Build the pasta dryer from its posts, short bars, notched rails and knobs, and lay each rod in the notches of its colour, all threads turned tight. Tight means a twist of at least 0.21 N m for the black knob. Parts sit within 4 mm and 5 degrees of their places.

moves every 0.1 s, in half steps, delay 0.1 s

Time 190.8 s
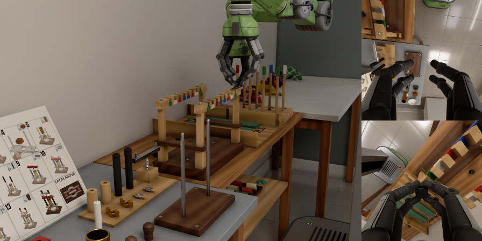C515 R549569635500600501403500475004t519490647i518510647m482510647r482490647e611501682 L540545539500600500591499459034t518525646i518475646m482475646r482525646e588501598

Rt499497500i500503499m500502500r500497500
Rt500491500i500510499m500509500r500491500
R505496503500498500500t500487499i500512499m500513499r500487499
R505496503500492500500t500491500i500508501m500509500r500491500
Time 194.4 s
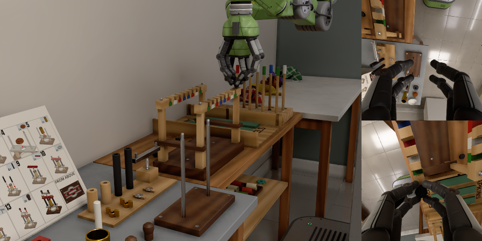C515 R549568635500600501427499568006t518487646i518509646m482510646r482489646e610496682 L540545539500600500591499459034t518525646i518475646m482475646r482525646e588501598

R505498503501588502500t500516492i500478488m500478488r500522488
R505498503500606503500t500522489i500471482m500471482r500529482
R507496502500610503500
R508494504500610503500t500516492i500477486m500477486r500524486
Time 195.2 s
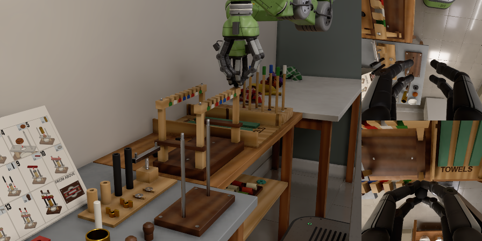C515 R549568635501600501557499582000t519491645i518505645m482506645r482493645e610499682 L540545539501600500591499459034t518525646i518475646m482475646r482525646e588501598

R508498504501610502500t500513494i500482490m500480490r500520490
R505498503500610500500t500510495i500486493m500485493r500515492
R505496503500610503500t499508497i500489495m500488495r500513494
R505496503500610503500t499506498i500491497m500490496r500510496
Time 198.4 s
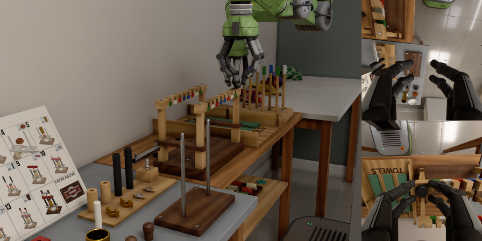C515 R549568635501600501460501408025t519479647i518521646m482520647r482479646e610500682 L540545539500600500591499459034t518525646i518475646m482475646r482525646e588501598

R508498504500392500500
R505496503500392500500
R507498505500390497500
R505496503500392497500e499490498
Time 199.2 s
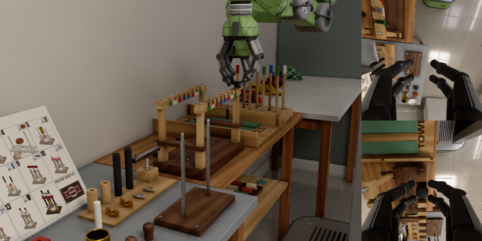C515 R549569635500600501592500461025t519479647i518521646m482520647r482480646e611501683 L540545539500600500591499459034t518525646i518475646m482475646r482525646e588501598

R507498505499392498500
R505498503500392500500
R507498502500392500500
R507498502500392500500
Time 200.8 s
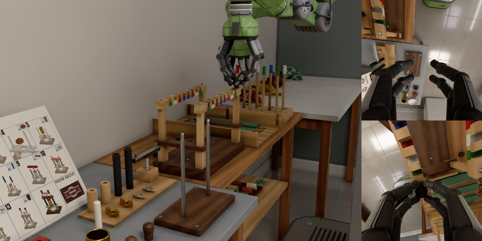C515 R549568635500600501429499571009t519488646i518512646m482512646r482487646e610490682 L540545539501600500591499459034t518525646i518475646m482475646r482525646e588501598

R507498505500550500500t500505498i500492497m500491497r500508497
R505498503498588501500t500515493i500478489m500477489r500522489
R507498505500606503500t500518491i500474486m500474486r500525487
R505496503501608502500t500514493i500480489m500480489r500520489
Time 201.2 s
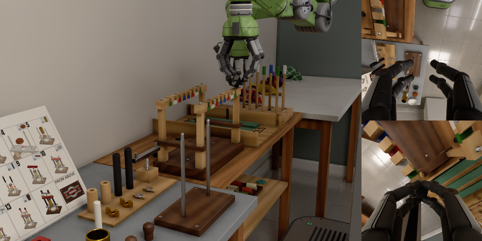C515 R550569636500600501466499594000t519494645i518505644m482505644r482494644e610493682 L540545539501600500591499459034t518525646i518475646m482475646r482525646e588501598

R507496502500610500500t499511495i500485492m500484492r500516492
R507496502500610503500t499508496i500488494m500488494r500513494
R507498505500610503500t499506498i500490496m500490496r500510496
R505498503501610502500t500505498i500492497m500492497r500508497
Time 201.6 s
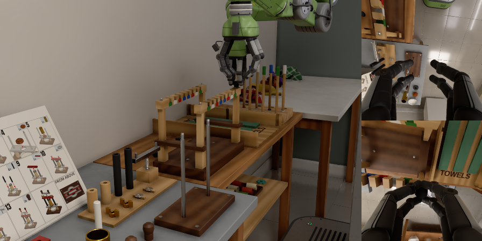C515 R550569635500600501544499590000t519494645i518505644m482505645r482494644e611498683 L540545539501600500591499459034t518525646i518475646m482475646r482525646e588501598

R505498503500610500500t500504498i500494497m500493497r500507497
R507498502501610502500t499503499i500495498m500495498r500505498
R507498505500610503500t499502499i500497499m500497499r500503499
R507498505500610503500t499501500i500499500m500498500r500502500
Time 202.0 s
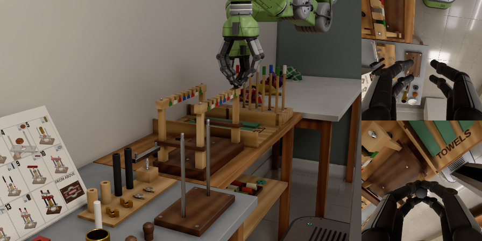C515 R550569635500600501595499531000t519493645i518505645m482506645r482494645e610500682 L540545539501600500591499459034t518525646i518475646m482475646r482525646e588501598

R507498505500610500500i500499500m500499500r500501500
R505498503500610500500t499500500i500501500m500499500r500500501
R505500503501610502500i500501500m500501500
R505498503501610502500r500499500
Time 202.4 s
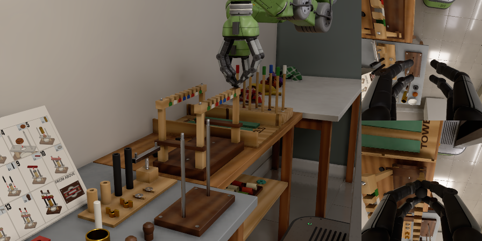C515 R550569635500600501589500454000t519492646i518506645m482507646r482493646e611502683 L540545539500600500591499459034t518525646i518475646m482475646r482525646e588501598

R507498505501610502500i500501500r500499500
R507500505500610503500t500499500e500494500
R507498502500610503500i500502501r500498501e500488500
R507498502498610501500
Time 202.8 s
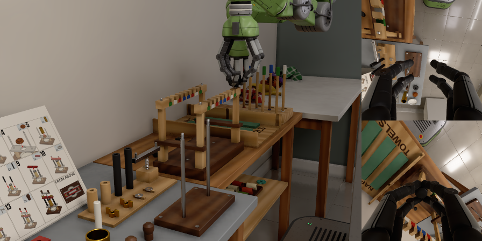C515 R549569635500600501529501404000t519492646i518507645m482508646r482493645e611502683 L540545539501600500591499459034t518525646i518475646m482475646r482525646e588501598

R507500505500610500500t500501500i500500501m500499500r500501500
R507498505500610500500t500502499i500498499m500498499
R505498503500610503500t500503499i500497499m500497499
R505500503500610503500t500502500i500498500
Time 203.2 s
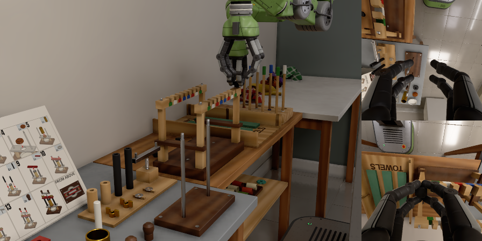C515 R550569636501600501451501413000t519491646i518507646m482508646r482494646e611501683 L540545539501600500591499459034t518525646i518475646m482475646r482525646e588501598

R505498503500610503500t499501500i500499500m500499500
R507498505500602500500i500500499r500499500
R508500504500566500500i500500499
Rm500499500
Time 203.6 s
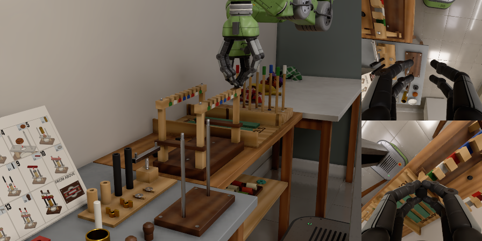C515 R550569636501600501405501469000t519492646i518508646m482508646r482493646e611501683 L540545539500600500591499459034t518525646i518475646m482475646r482525646e588501598

R505498503t499500500i500500501m500500499
R505498503m500501500r500498501
Rm500499500
Rt500501500m500499500
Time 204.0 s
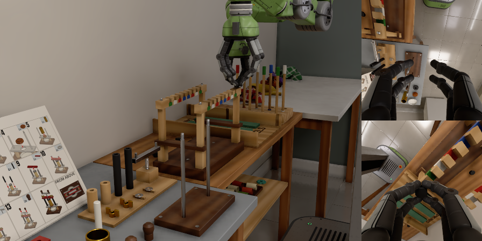C515 R550569635500600501404501473001t518491646i518508646m482508646r482493646e611501683 L540545539501600500591499459034t518525646i518475646m482475646r482525646e588501598

Rt500497500i500503500m500502500r500496501
Rt500492500i500508500m500508500r500491501
R505498503500494500500t500489501i500512501m500512501r500487501
R507498502500482500500t500490501r500488501
R507498502500446500500t500493500i500506500r500490500
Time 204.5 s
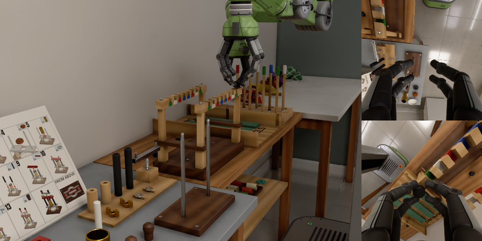C515 R550569636501600501405501470018t519483647i518516647m482517647r482484646e611501683 L540545539501600500591499459034t518525646i518475646m482475646r482525646e588501598

R505496503500410500500t500498500r500496500
R507496505500394500500r500499500
R507498505499390498500r500501500
R507498505499388498500
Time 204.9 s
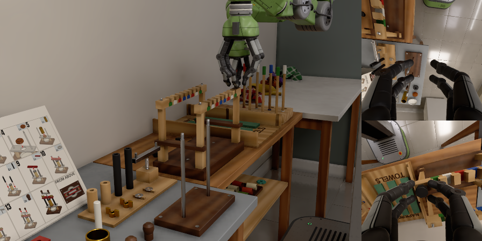C515 R550569635500600501441501419025t519479647i518520647m482520647r482478647e611501683 L540545539501600500591499459034t518525646i518475646m482475646r482525646e588501598

R505496503500390500500r500501500
R507498502500390500500e502498499
R507498502500390500500
R505496503499390498500e499494498
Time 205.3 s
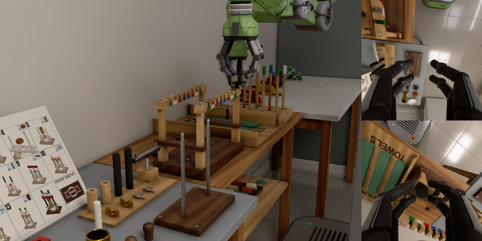C515 R550569635500600501518501402025t519479647i518520647m482520647r482479646e611501683 L540545539501600500591499459034t518525646i518475646m482475646r482525646e588501598

R505496503500388497500
R505498503502388499500
R507498502500390500500
R508498504500390500500
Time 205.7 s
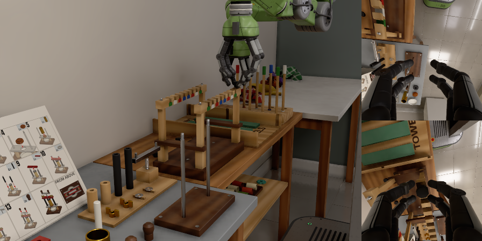C515 R549569635500600501583500445025t519479647i518520647m482520647r482479646e610499682 L540545539501600500591499459034t518525646i518475646m482475646r482525646e588501598

R508498504499390498500
R505496503499390498500
R505498503500388500500
R505496503500388500500
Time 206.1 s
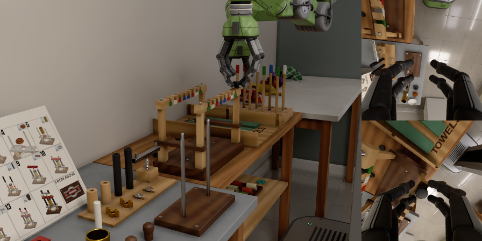C515 R549569635501600501598499522025t519479647i518520647m482520647r482479646e610498682 L540545539500600500591499459034t518525646i518475646m482475646r482525646e588501598

R507498502500390500500
R505498503499390498500
R508498504499390498500
R507496505500390500500
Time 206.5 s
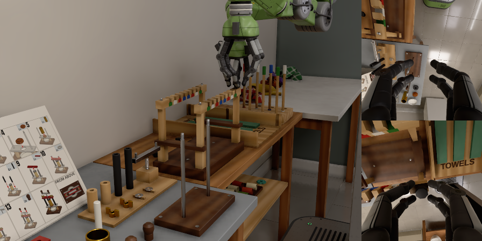C515 R550569635501600501552499586025t519479647i518520647m482520647r482479646e610495682 L540545539501600500591499459034t518525646i518475646m482475646r482525646e588501598

R505498503500390500500t500503500i500498500m500498500r500502500
R505498503499388498500t500504499i500495499m500494498r500505499
R505498503499390498500t500502500i500498500m500497500r500502500
R507498502500390500500t500502499i500498499m500497499r500502499
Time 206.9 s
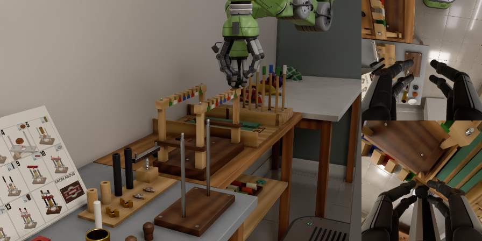C515 R550569635501600501473499596019t519482646i518518646m482517646r482482646e609490682 L540545539500600500591499459034t518525646i518475646m482475646r482525646e588501598

R507496502500398500500t500508497i500489496m500489496r500510496
R508496504500434500500t500502500i500499500m500498500r500501500
Rt500502501i500498501m500498501r500501501
R507498505500500500500t500501502i500500502m500500502r500500502
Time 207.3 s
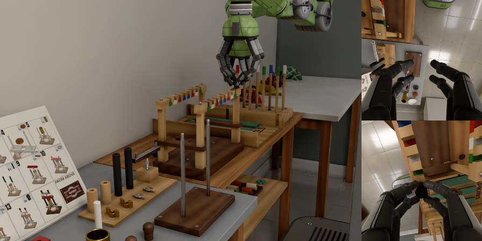C515 R550569635500600501424499565011t519486645i518513645m482512645r482486645e609486681 L540545539501600500591499459034t518525646i518475646m482475646r482525646e588501598

R505498503500514500500t500503501i500498501m500497501r500502501
R505498503498550501500t500504500i500496500r500503500
R507498505498586501500i500497500r500504500
R507498505500606500500t500509496i500487495m500487494r500512495
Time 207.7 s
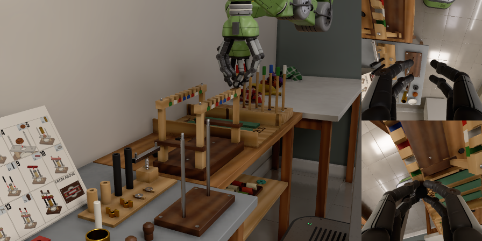C515 R549569635500600501442499582005t519489647i518511646m482510647r482488646e609487681 L540545539501600500591499459034t518525646i518475646m482475646r482525646e588501598

R507498502501610502500t500512494i500483492m500482491r500517492
R508498504501610502500t500510496i500487494m500486493r500513494
R508496504500610503500t499506498i500491496m500490496r500509497
R505496503500610503500i500492497m500491497r500508497
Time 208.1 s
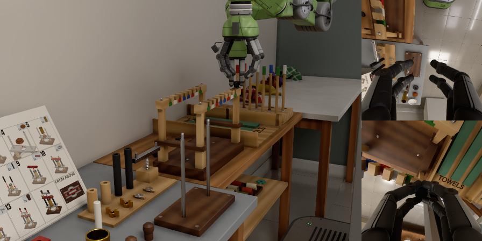C515 R550569635501600501518499598000t519494645i518506645m482505645r482493644e610494682 L540545539501600500591499459034t518525646i518475646m482475646r482525646e588501598

R505498503501610502500t499505498i500493497m500493497r500507497
R505498503500610500500t500503499i500495498m500495498r500505498
R508498504500610503500t500502499i500497499m500497499r500503499e503522500
R507498505500610503500t500501500i500499500m500498500r500501500e503520500 Le496498495
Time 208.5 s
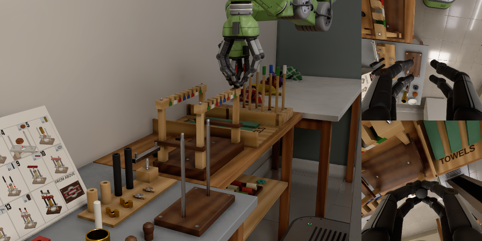C515 R549569635500600501583499555000t519493646i518506645m482506645r482493645e610497682 L540545539500600500591499459034t518525646i518475646m482475646r482525646e588501598

R507498505501610502500t499500500m500499500r500501500
R505498503500612500500i500500499m500500499r500499500
R507498502500610500500t499500500i500501500m500501500
R505498503501610502500r500499500
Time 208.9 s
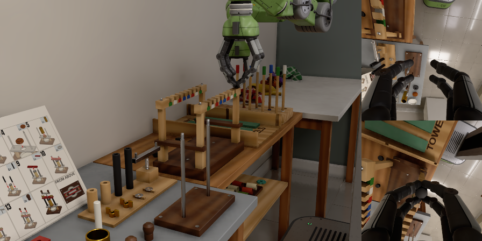C515 R550569635500600501598500478000t519492646i518507645m482507645r482492645e611500682 L540545539500600500591499459034t518525646i518475646m482475646r482525646e588501598

R507498505501610502500r500499501
R507498505500610503500
R507500505500612503500
R505500503500610500500
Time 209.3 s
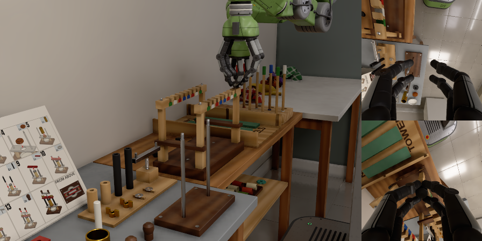C515 R550569635500600501552501415000t518492646i518508646m482508646r482491646e611502683 L540545539501600500591499459034t518525646i518475646m482475646r482525646e588501598

R505498503500610500500
R507498505501610502500t500499500e500490500
R507500502500610503500t500501500m500498500r500499500e502496499
R507500502500612503500t500501500i500501501
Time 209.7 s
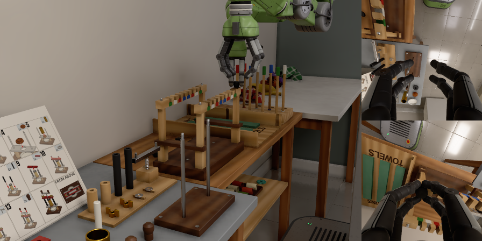C515 R550569635500600502475502403001t518491646i518508646m482509646r482491646e610501682 L540545539501600500591499459034t518525646i518475646m482475646r482525646e588501598

R507498505498610501500
R507498505498610501500
R507500505501602502500
R505500503501566502500
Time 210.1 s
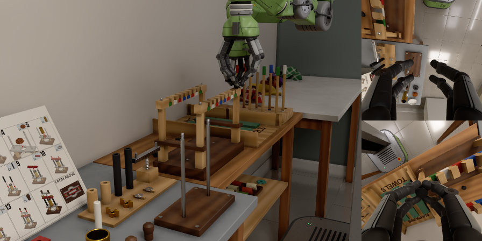C515 R550569635500600501413501451001t518491647i518508646m482508647r482491646e611502683 L540545539501600500591499459034t518525646i518475646m482475646r482525646e588500598

R505498503500526500500
hold
hold
hold
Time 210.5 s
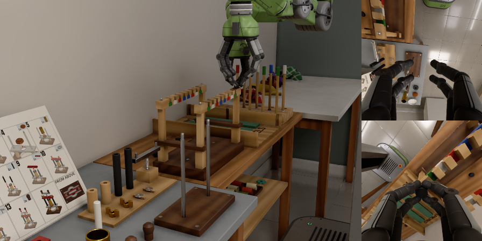C515 R550569635501600501405501469001t518491647i518508646m482508647r482491646e610500682 L540545539501600500591499459034t518525646i518475646m482475646r482525646e588500598

R505498503500498500500t500498500i500503500m500502500r500497501
R505498503500492500500t500492500i500508500m500508500r500492501
R508498504500482500500t500489500i500511500m500511500r500490501
R508500504500448500500t500491500i500509500m500510500r500492500
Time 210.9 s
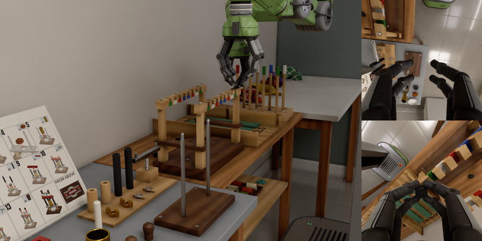C515 R549569635501600501406501465010t519487647i518513646m482512647r482486647e610499682 L540545539501600500591499459034t518525646i518475646m482475646r482525646e588500598

R507498502498412501500r500495500
R505496503497394500500
R507498505499392498500
R505496503500392500500
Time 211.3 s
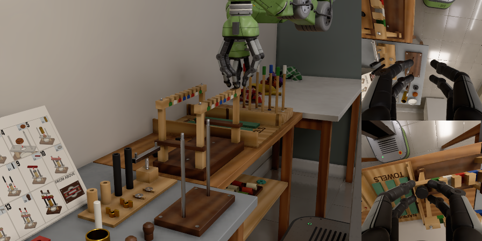C515 R550569635500600501444501417024t519480647i518520646m482520647r482480647e611501683 L540545539500600500591499459034t518525646i518475646m482475646r482525646e588500598

R507496502500392500500
R507496502502392499500
R507498505502392499500e499492498
R507498505500392500500e500504500
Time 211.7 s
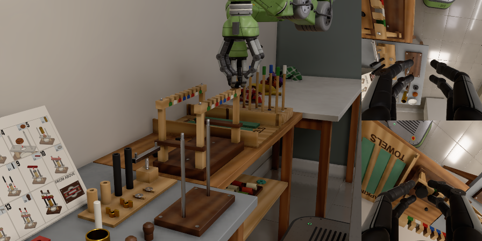C515 R550569635501600501520501402024t519480647i518520646m482520647r482480647e610499682 L540545539501600500591499459034t518525646i518475646m482475646r482525646e588500598

R507498505499392498500e501500502
R505496503499392498500e499492498
R507498505500392500500
R507498502500392500500
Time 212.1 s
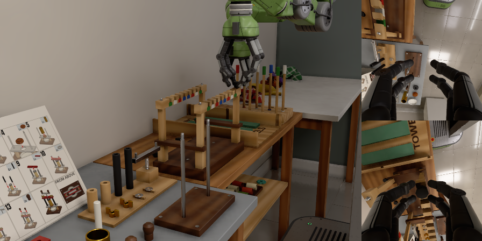C515 R550569635501600501583500445024t519480647i518520646m482520647r482480647e611500683 L540545539500600500591499459034t518525646i518475646m482475646r482525646e588501598

R507498502500390500500
R505496503500392500500e500490497
R505498503500392500500e500494497
R505498503500392500500e498494497
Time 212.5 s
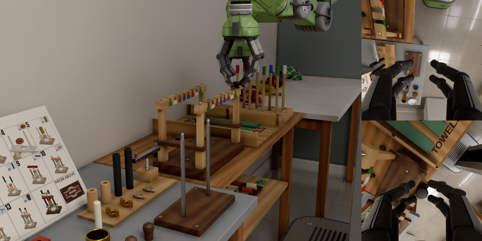C515 R549569635500600501598500521024t519480647i518520646m482520647r482480647e611500683 L540545539501600500591499459034t518525646i518475646m482475646r482525646e588501598

R507498502500392497500
R505496503500392497500
R505496503500392500500
R507498505498392501500
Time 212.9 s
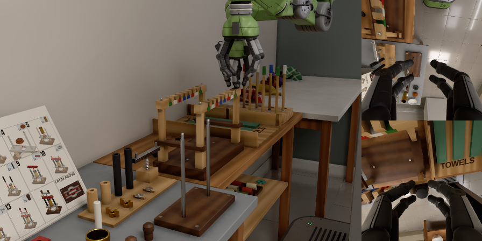C515 R549569635501600502554498584024t519480647i518520646m482520647r482480647e610497682 L540545539501600500591499459034t518525646i518475646m482475646r482525646e588501598

R508498504499390498500t500502500i500498500m500498500r500502500
R507498505499390498500t500504499i500495499m500495499r500506499
R505496503500392500500t500502500i500499500m500498500r500502500
R507498505500392500500t500503499i500497499m500496499r500504499
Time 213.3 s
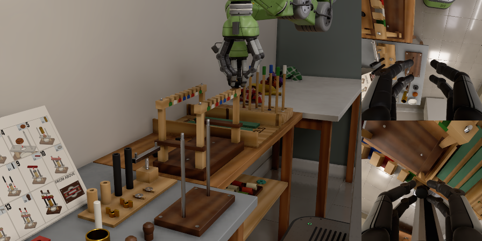C515 R550569635500600501478499598019t519482646i518517646m482518646r482483646e610495682 L540545539500600500591499459034t518525646i518475646m482475646r482525646e588501598

R506496501500398500500t500510497i500487495m500486495r500514495
R508498504500436500500t500504500i500497500m500496500r500504500
Rt500502502i500499502m500499502r500502502e502540503
R507498505500500500500t500501502i500501503m500501503r500495503
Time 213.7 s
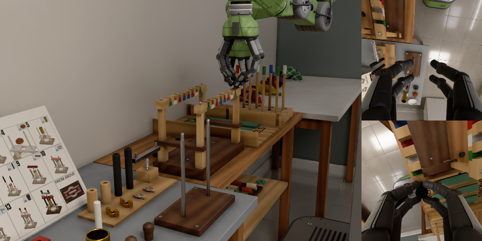C515 R550569635500600501428499570007t519488645i518511644m482511645r482490645e610491682 L540545539501600500591499459034t518525646i518475646m482475646r482525646e588501598

R507498505500512500500i500498501m500498501
R505498503500550500500t500506497i500492497m500491496r500510496
R505498503498588501500t500515493i500480490m500479489r500524489
R505498503500606503500t500517492i500477488m500477488r500527487
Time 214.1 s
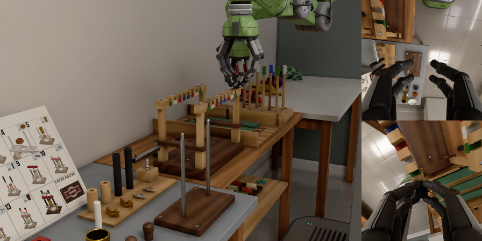C515 R549569635500600501447499585001t519492645i518508645m482508645r482491645e610492682 L540545539501600500591499459034t518525646i518475646m482475646r482525646e588501598

R505496503500610503500t500513493i500482490m500481490r500521489
R508496504500610500500t499510496i500485493m500484493r500517492
R507496505500610500500t499507497i500489495m500487495r500513494
R505496503501608502500t499506498i500491497m500490496r500511496
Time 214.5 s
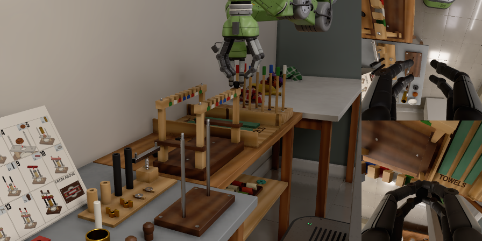C515 R550569635501600501524499597000t519495645i518506644m482506645r482495645e610497682 L540545539500600500591499459034t518525646i518475646m482475646r482525646e588501598

R505498503500608503500t500504499i500493498m500492497r500508497
R507498502500610503500t500502499i500496499m500495498r500505498
R507498505501610502500t500501499i500497499m500497499r500503498
R507498505501610502500t499500499i500498499m500498499r500502499
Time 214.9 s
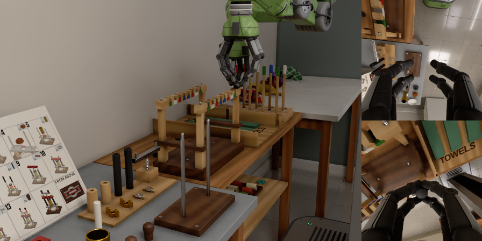C515 R549569635500600501586499551000t519494646i518507645m482506645r482494646e611500683 L540545539501600500591499459034t518525646i518475646m482475646r482525646e588501598

R507498505501610502500t499500500i500499500m500499500r500501500
R507498502500610500500t499500500i500501500
R507498502498610501500m500500501r500500501
R507498505500610503500t500499500
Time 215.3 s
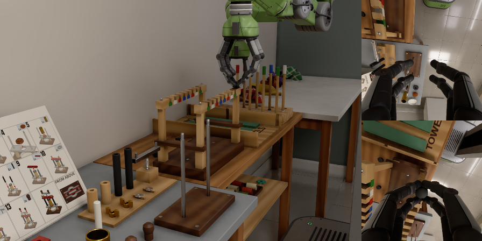C515 R549569635501600501597500474000t519492646i518507646m482507646r482493646e610500682 L540545539501600500591499459034t518525646i518475646m482475646r482525646e588501598

R507500505501610502500i500501500r500499500
R507500505500610500500m500500499
R507498505500610500500i500501501
R507498505501610502500
